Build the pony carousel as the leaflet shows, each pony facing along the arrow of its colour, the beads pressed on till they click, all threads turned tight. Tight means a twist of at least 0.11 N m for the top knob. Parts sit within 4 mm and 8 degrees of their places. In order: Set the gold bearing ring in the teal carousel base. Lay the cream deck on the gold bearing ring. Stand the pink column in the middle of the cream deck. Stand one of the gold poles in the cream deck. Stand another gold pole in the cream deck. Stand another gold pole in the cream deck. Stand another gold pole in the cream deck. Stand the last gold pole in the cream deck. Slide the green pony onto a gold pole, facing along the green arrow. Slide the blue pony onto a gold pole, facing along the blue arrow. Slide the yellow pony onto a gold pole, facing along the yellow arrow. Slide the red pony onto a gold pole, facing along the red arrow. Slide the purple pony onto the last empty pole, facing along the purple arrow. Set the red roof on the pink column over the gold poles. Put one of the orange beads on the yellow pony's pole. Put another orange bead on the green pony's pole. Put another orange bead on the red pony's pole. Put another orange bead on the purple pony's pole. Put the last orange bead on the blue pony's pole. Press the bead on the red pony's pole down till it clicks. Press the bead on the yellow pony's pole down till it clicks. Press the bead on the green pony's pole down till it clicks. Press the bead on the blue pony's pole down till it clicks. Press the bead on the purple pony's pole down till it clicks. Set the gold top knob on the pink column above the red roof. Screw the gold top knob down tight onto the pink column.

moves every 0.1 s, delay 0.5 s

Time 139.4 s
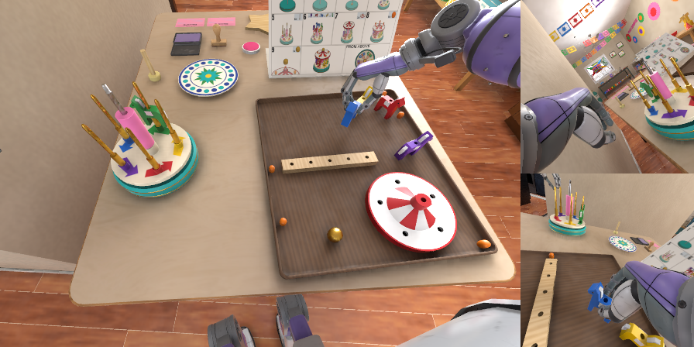C560 R557595357488597477412500547015t516533624i521563625m504561625r487559621e607532293 L384574298509587549485550415010t515466625i521440626m504441625r488440622e385525184 E482559

R446481500501498501500e476491519
R447482499500497500500e473492519
R447483498500498500500e472493518
R447482497501498501500e471492517
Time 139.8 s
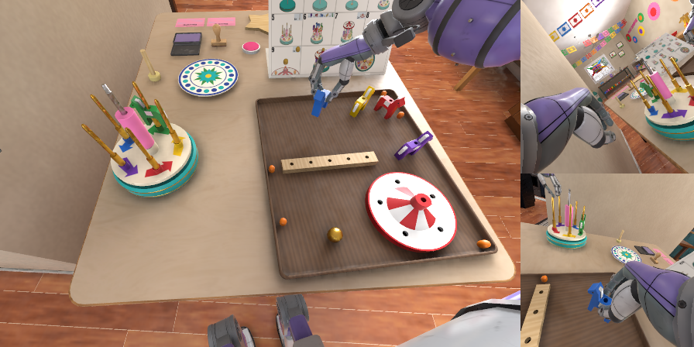C560 R535588358489597477410500544015t516533624i521563625m504561625r487559621e600531300 L384574298509587549485550415010t515466625i521440626m504441625r488440622e385525184 E482559

R447482495501497501500e469492516
R447481494e467491515
R447481493500498500500t498521493e464490514
R448482491500497500500e463490512
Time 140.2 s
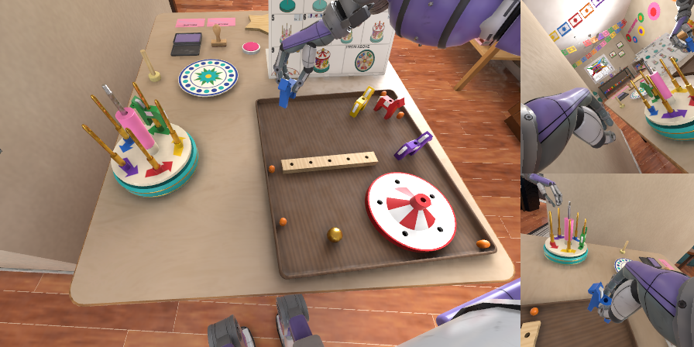C560 R513580358489597477409499540015t516533624i521563625m504561625r487558621e588528308 L384574298509587549485550415010t515466625i521440626m504441625r488440622e385525184 E482559

R448482490500497501500e462489510
R449483489500498501500
R449482488501498501500
R449482487501498500500
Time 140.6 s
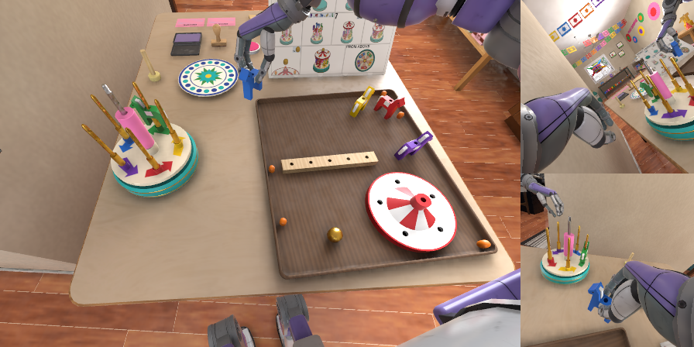C560 R491573356489597477407499538015t516533624i521563625m504561625r487558621e574524314 L384574298509587549485550415010t515466625i521440626m504441625r488440622e385525184 E482559

R449482486500498500500
R449483484500497501500e456489499
R449485483
R448487482501498501500
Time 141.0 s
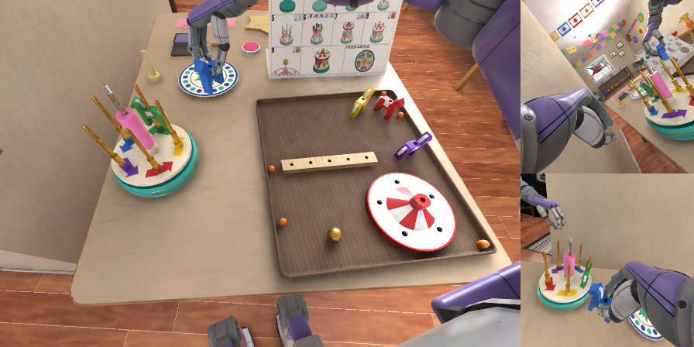C560 R469566351490597476406498534015t516532625i521563625m504561625r487559621e558520317 L384575298509587549485550415010t515466625i521440626m504441625r488440622e385525184 E482559

R448492481501498500500
R450499480500497500500
R455506481e457502485
R462511484501498501500
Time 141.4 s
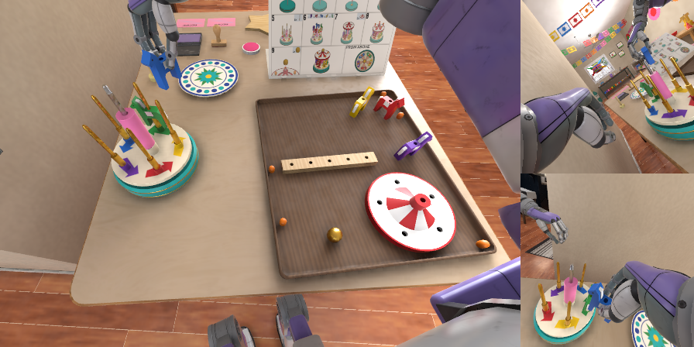C560 R448558344490597476405498530015t516532625i521563625m504561625r487559621e540516317 L384574298509587549485550415010t515466625i521440626m504441625r488440622e385525184 E482559

R476516490
R491519496
R499513500
hold
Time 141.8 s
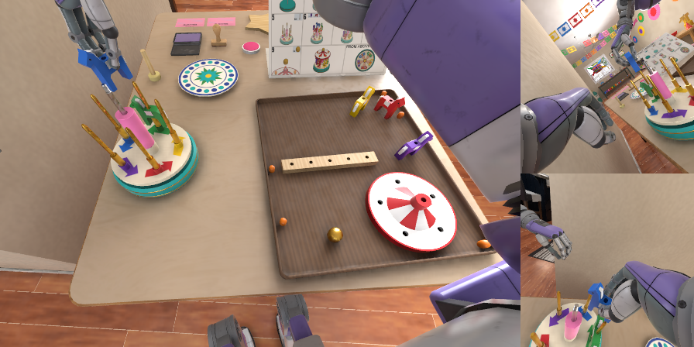C560 R427556336491596475404498527015t516532625i521563625m504561625r487559621e520516311 L384574298509587549485550415010t515466625i521440626m504441625r488440622e385525184 E482559

hold
R500500500t497521492
hold
R500504500499500499500
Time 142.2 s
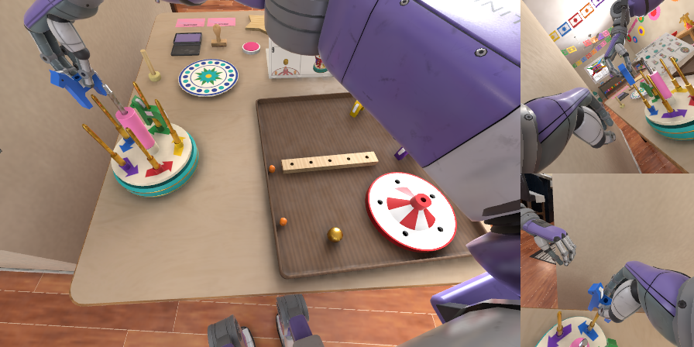C560 R419562332491597476403497526015t516532625i521563625m504561625r487559621e514520309 L384574298509587549485550415010t515466625i521440626m504441625r488440622e385525184 E482559

R499508500499501498500
R499511499
R500512500
R501514500
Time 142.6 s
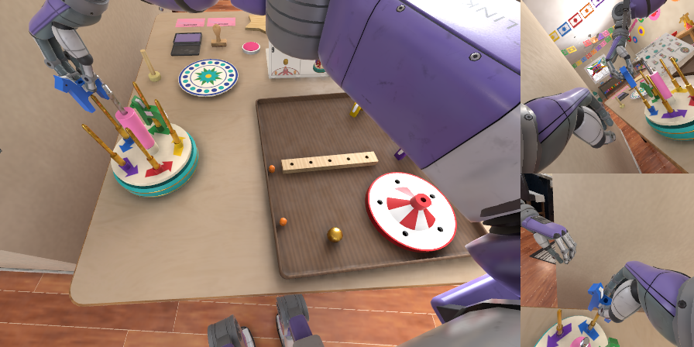C560 R419563332491597476403497526015t515532625i521563625m504561625r487559621e514520309 L384574298509587549485550415010t515466625i521440626m504441625r488440622e385525184 E482559

R500516501
R500523500
R500531500
R500534500e497516499
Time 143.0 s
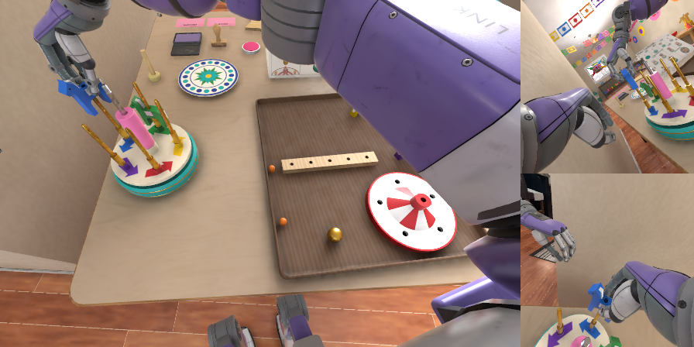C560 R418566332492597475404499526015t515532625i521563625m504561625r487559622e513522308 L384574298509587549485550415010t515466625i521440626m504441625r488440622e385525184 E482559

R500530500
R500522500
R500516500
R500508500
